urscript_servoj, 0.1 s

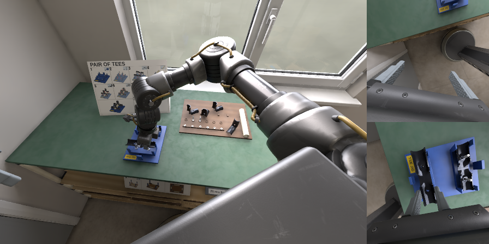R joints 90 11 -107 101 -64 -9 -60, 495 -30 91, 11 17 -98, 85 -53 0, 32. L joints 136 42 -120 127 -73 28 -69, 420 291 334, 0 0 -100, -87 -50 0, 110. Torso joints 764. Base. Camera 119 -32 655, 57 -27 -77, -43 -90 0
servoj([1.5685, 0.1835, -1.8660, 1.7541, -1.1100, -0.1621, -1.0422]) # right
rq_move(181) # right
servoj([2.3814, 0.7348, -2.0867, 2.2185, -1.2683, 0.4963, -1.2123]) # left
rq_move(0) # left
set_torso([0.764])
set_base([0.000, 0.000, 0.0000])

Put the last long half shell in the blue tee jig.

servoj([1.5652, 0.1825, -1.8676, 1.7470, -1.1066, -0.1631, -1.0484]) # right
rq_move(198) # right
set_base([0.000, 0.000, -0.0001])
